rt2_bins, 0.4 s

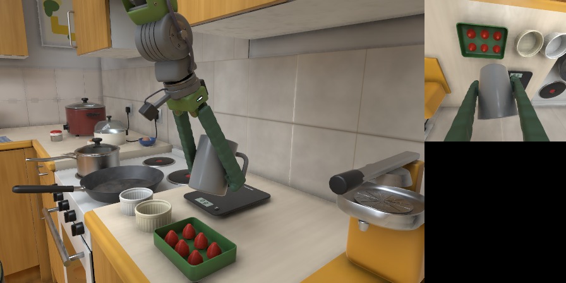R 615 96 137, 43 8 -90, -21 98 -2, 96. Camera 227 -391 351, 60 77 -21, 79 -61 1

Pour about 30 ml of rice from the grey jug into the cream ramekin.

0 84 132 126 109 154 135 97
